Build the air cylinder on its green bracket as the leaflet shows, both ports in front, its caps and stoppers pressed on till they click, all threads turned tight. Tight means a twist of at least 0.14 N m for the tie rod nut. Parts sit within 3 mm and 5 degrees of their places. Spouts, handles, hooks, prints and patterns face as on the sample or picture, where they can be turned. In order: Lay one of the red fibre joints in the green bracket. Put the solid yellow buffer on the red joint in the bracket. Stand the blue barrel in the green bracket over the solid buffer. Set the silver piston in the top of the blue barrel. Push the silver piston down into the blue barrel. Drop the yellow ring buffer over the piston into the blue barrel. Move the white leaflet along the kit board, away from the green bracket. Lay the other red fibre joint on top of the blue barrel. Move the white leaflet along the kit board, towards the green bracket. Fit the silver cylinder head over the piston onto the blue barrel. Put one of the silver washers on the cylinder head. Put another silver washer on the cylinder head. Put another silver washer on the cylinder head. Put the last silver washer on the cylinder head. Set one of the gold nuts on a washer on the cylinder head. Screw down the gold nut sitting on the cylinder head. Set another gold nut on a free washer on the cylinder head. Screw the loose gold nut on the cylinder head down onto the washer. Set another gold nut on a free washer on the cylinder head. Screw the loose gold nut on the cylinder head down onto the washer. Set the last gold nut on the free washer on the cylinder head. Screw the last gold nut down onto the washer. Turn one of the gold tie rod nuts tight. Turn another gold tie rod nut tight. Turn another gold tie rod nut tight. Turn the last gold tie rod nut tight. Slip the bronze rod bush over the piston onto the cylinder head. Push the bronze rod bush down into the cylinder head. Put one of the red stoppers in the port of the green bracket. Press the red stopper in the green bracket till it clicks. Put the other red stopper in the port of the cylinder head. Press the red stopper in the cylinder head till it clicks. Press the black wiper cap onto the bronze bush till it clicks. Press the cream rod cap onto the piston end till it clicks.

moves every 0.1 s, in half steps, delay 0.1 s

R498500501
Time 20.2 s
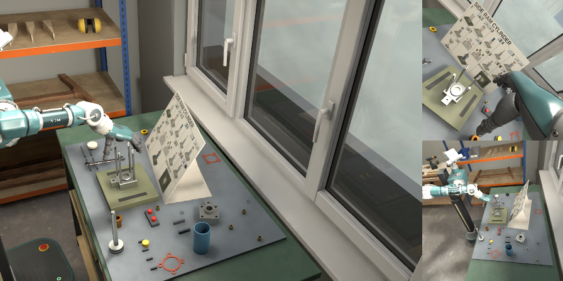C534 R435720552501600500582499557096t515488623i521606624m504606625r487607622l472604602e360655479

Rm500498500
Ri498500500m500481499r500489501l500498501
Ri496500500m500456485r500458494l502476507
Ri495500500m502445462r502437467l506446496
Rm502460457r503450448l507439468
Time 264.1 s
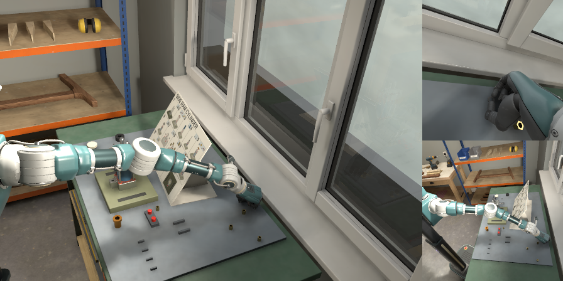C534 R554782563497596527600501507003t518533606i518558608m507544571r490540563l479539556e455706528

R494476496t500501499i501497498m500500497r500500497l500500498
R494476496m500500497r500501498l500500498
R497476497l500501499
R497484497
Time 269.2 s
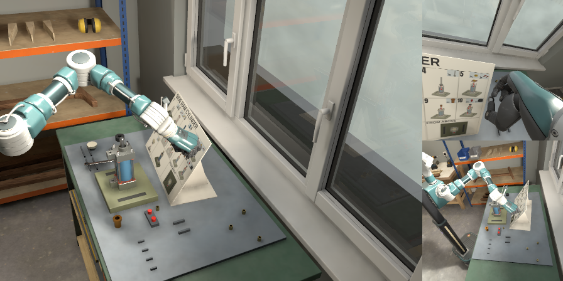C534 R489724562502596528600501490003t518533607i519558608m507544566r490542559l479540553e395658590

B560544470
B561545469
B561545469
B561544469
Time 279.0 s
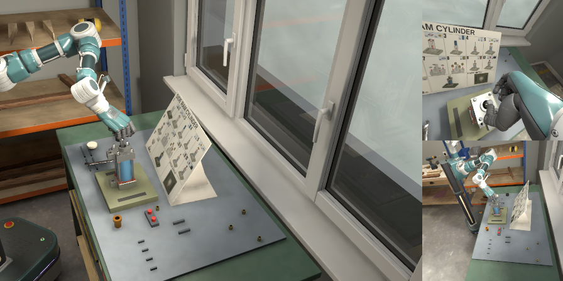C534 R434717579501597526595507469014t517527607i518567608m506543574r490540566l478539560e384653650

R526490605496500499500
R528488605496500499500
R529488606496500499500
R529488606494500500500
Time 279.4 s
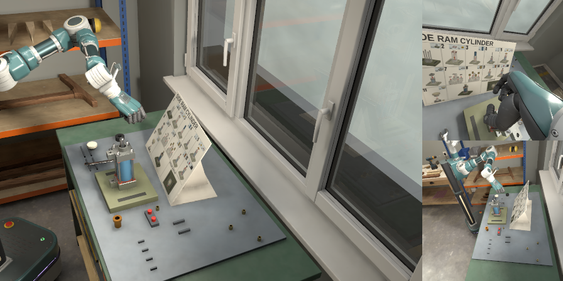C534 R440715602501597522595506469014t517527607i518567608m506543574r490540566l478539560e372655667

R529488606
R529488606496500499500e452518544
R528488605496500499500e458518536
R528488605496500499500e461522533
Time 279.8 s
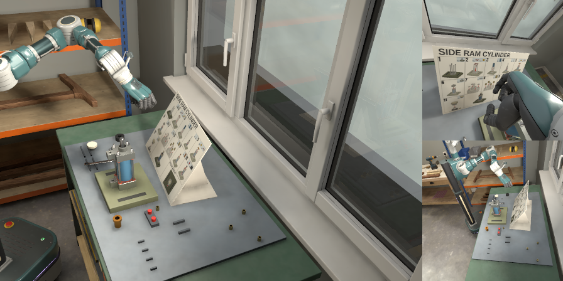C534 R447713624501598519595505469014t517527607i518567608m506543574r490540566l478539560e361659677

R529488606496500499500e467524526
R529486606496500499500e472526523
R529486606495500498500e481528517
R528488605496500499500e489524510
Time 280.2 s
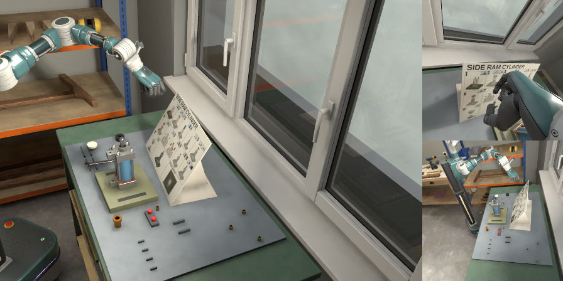C534 R454711647500599515595504469014t517527607i518567608m506543574r490540566l478539560e354664682

R527498607496500499500e498530507
R527510603496500499500e505534502
R525534595495500498500
R522560581495500498500
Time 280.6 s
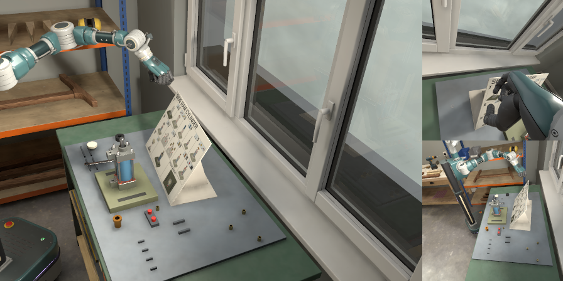C534 R460712669500599511595503469014t517527607i518567608m506543574r490540566l478539560e354671683

R514582559494500500500
R508598535494500500500
R503608516496500499500e506564494
R499610504497500499500e506562492
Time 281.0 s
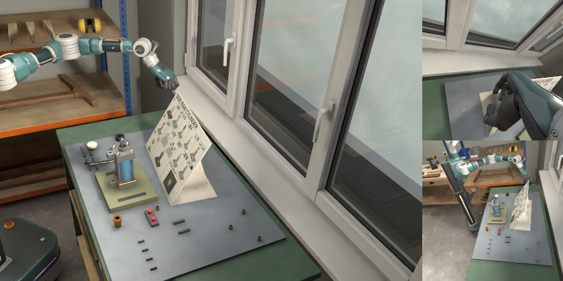C534 R464730680500600506595502468014t517527607i518567608m506543574r490540566l478539560e356685683

R496610501497500499500e507564489
R496610499496500499500e507568485
R498610501496500499500e510568480
R497608499496500499500e510566475
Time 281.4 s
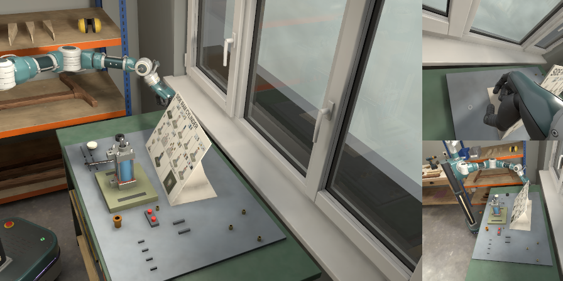C534 R464754680500600503595501468014t517527607i518567608m506543574r490540566l478539560e356698680

R497602499496500499500e514562472
R497588499
R497568499497498499500
R497544499
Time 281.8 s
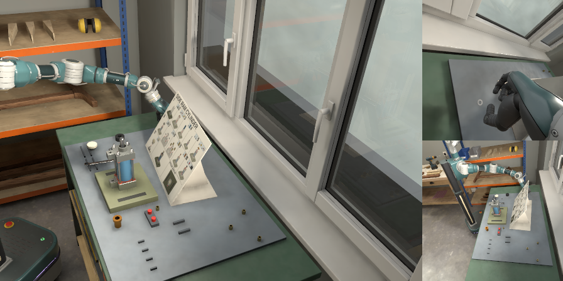C534 R464775680500600501595500468014t517527607i518567608m506543574r490540566l478539560e358709675

R496520499
R496504499
R497498499
hold
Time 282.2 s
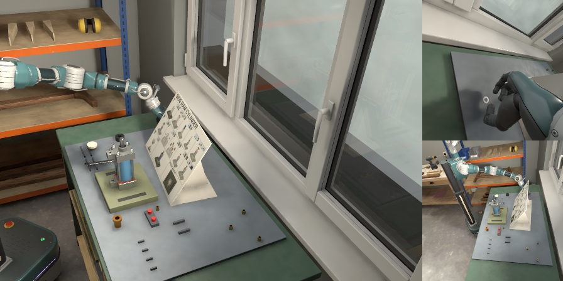C534 R463779680501600500595499469014t517527607i518567608m506543574r490540566l478539560e358711674

hold
R498506501
R501514504
R501518504499500498500
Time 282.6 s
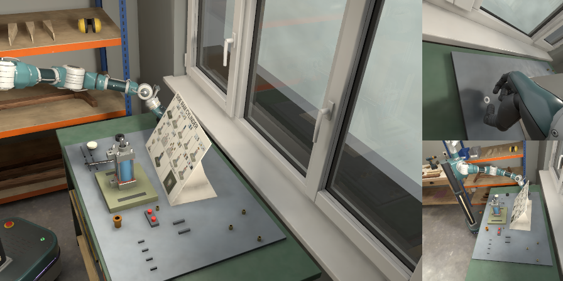C534 R464781681500600500595500469014t517527607i518567608m506543574r490540566l478539560e359712673

R500514500
R497508499
R497502499
R496498499500500500500
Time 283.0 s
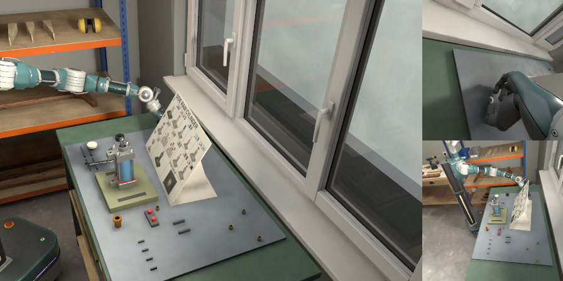C534 R464783681501600500595499469014t517527607i518567608m506543574r490540566l478539560e360714672

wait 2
R497498499
R497500499
R497500499
R497500499
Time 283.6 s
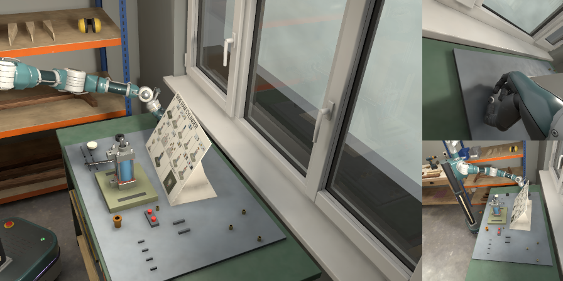C534 R464784681501600499595499469014t517527607i518567608m506543574r490540566l478539560e360714672

R497500499
hold
R497500497
R497502499t500499500
hold
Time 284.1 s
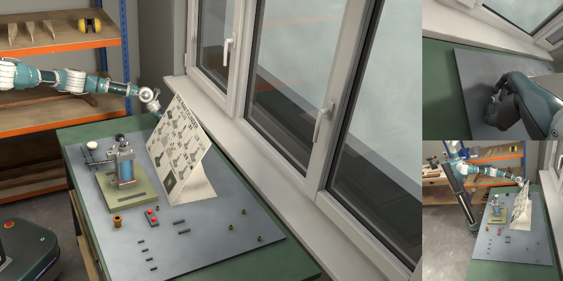C534 R464784681501600500595499469014t517527606i518567608m506543574r490540566l478539560e360714671

R497504499t500499500
Ri499500500
R497498499
hold
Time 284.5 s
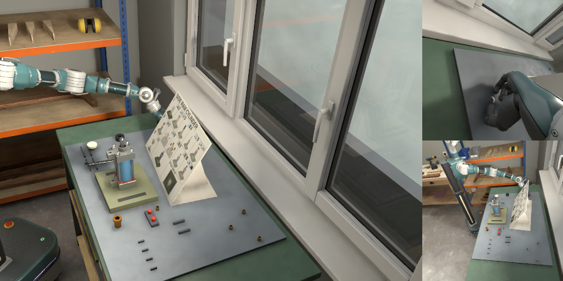C534 R464784681501600500595499469014t517526606i517567607m506543574r490540566l478539560e361714671

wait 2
Ri500501501
hold
Rt501501501i500499501
R497500497t501505500i501495500
hold
Ri500495500
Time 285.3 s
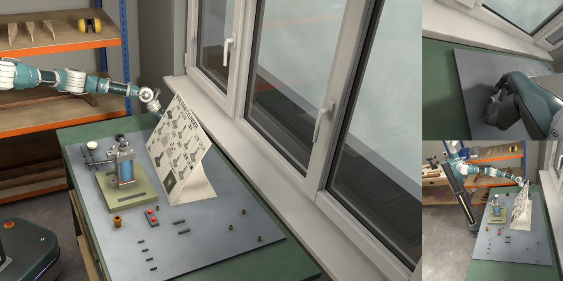C534 R464784681501600500595499469010t518529606i518564608m506543574r490540566l478539560e361714671

R497502499i500495500
Rt500502500i500495500
R495504498t500502500i501495500
Rt500503500i501495500
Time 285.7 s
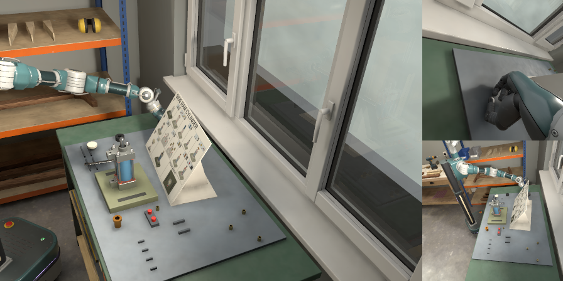C534 R465784681501600500595499469005t518532606i518560608m506543574r490540566l478539560e361714671

Rt500504500i501495500
Ri500495500
Rt500500499i500499499
R496504499t500503498i500497498m500500499r500500498l500500499
Rt500505497i501494497m500500497r500500497l501500497
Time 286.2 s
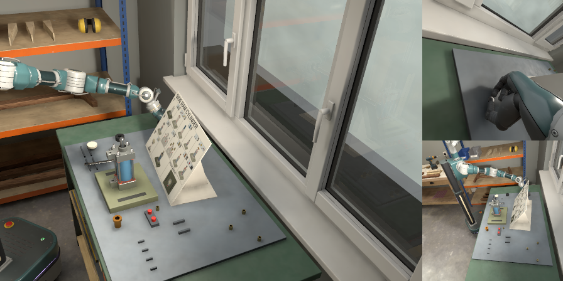C534 R465784681501600500595499469003t518533606i519558608m506543574r490540566l478539560e361714671

Rr500500497
Rt500506497m500500497r500500497l501501497
Ri501493497m500500497r500500497l501501497
Rm500500497r500500497
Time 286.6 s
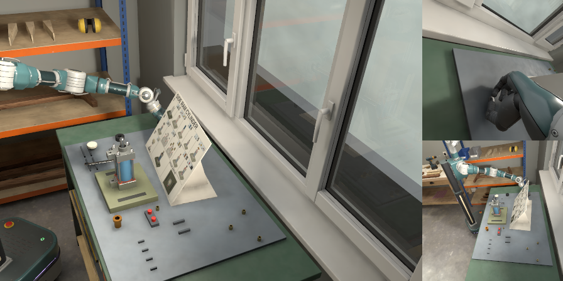C534 R465784681501600500595499469003t518533606i518558608m506543570r490540562l479540556e361714671

Rm500500497r500500497l500500498
hold
Rm500500497r500501497l500500498
hold
Rm500500497l500501498
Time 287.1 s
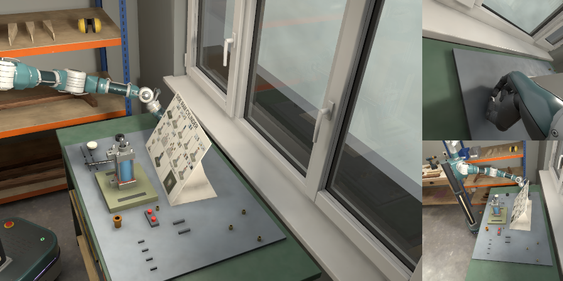C534 R465784681501600500595499469003t518533606i518558608m506544565r491540558l479540553e361714671

hold
Rm500501498r499501499l500501499
R496496499
R496488499
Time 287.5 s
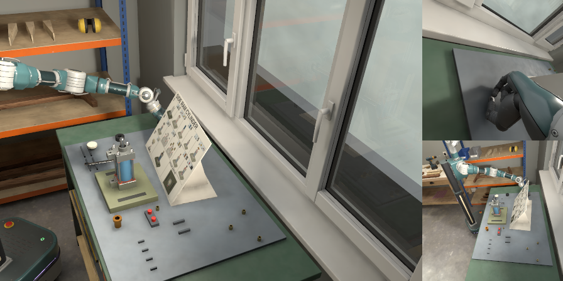C534 R465784681501600500595499469003t518533606i518558608m506544563r490541556l478541551e361714671

R496482499r500502499l500501500
R495476498t500504498i501495497
R495476498t500502499i501496498m500500501r500501500
R497478499m500500502r500500502l501499501
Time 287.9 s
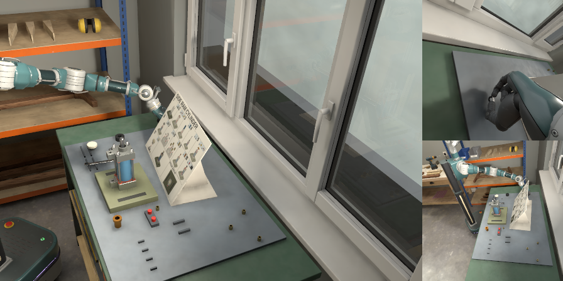C534 R464780681501600500595499469003t518533607i518558608m506545563r490543556l478542551e359712673

R497486499m500500503r500499503l501499502
hold
hold
R497480499
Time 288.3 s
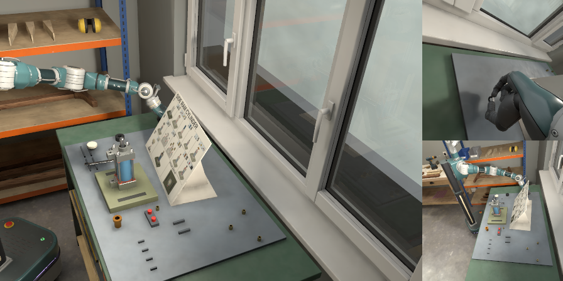C534 R464779681501600499595499469003t518533607i519558608m506544565r490542559l479541553e359712674

R495464498500502500500m500500501l500500501
R485450493500506500500
R469446483500510500500
R446438474500516500500e448470539
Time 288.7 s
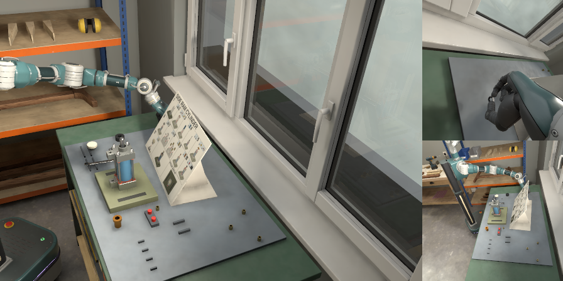C534 R462770680501600500594499465003t518533607i519558608m506544566r490542559l478541554e355708678

R425438462500524500500e432472543
R413436458500528500500t500503498e429474540
R413436456500528500500m500500499l501500499e431476533
R416438453498530501500t500504497i500495497r500500499e435474527
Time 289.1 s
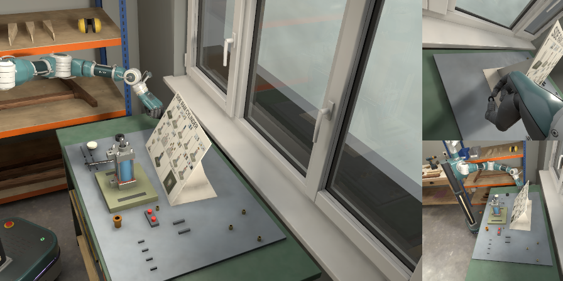C534 R446757672501600500586499449003t518533607i519558608m506544566r490542559l478541554e339702687

R418438448498530501500t500505497i501494497m500500498r500501498l500501498e443480520
R425440437498532501500m500500498e452506508
R433440428501532502500t500506497i501493496r500501498e470530498
R446446417501534502500m500501499l500500499e490548489
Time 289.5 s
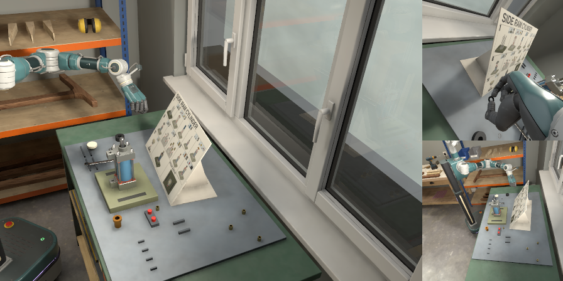C534 R430744660501600499573499431003t518533607i518558608m506544564r490543557l478542552e328702690

R456452410500534500500e510558480
R469456401498532501500e532562472
R481462397499530503500e553566463
R490466393501530502500e571564454
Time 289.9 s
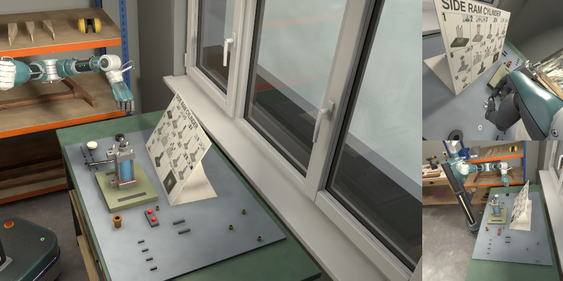C534 R424735640501600499555499417004t518533607i518558608m506545563r490543556l478542551e333714684

R495468394500530500500e580562443
R497468393500530500500t500504498i501495498e584554437
R496468391500528500500t500502498i501497498m500499501r500500501l501500501e580528444
R496468391500528500500m500499502r500499502l501499502
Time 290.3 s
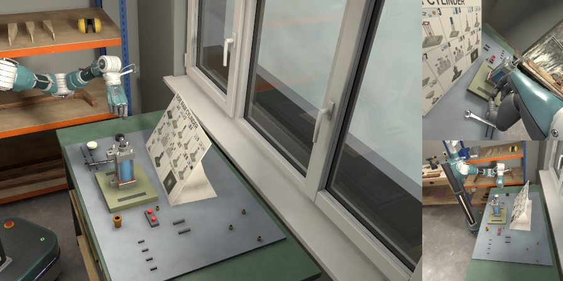C534 R423729618500600499536499407004t518533607i518558608m506545563r490543556l478542551e349724672

R497470393500528500500m500499502
R497470393500528500500t500502499m500500502r500499502
R496468391500528500500e573468466
R496470391498530501500e575464459
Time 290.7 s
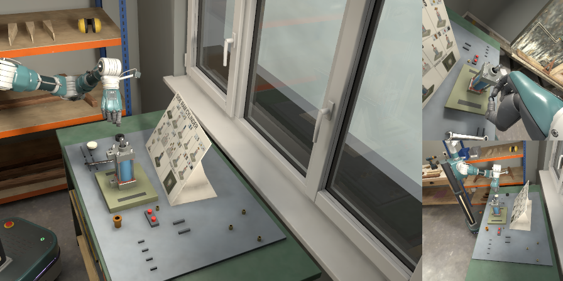C534 R423722595500600500517499401003t518533606i519558608m506544566r490542559l479541553e365719665

R495476396498530501500l500500501e569472450
R497504414498530501500
R498532439500528500500
R496542470499522498500
